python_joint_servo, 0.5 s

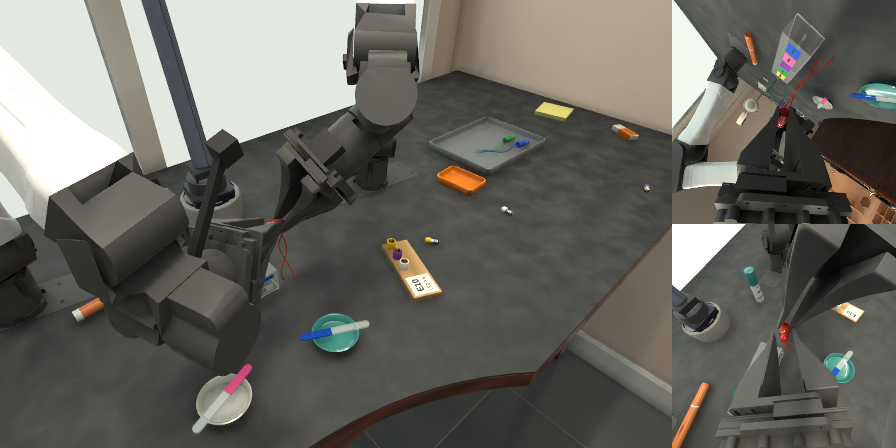R joints 29 15 113 53 29 83, 245 0 137, -44 76 -49, 84 54 8, 23. L joints 37 -10 125 30 45 -14, 233 29 125, -11 -81 -58, 88 20 -44, 13. Camera 623 -146 447, -66 43 -61, 54 84 0
right.servo_j([0.514, 0.258, 1.980, 0.929, 0.508, 1.449])
right.gripper.move(0.023)
left.servo_j([0.642, -0.169, 2.182, 0.530, 0.780, -0.239])
left.gripper.move(0.013)

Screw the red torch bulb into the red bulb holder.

right.servo_j([0.546, 0.329, 1.787, 0.976, 0.510, 0.473])
left.gripper.move(0.003)
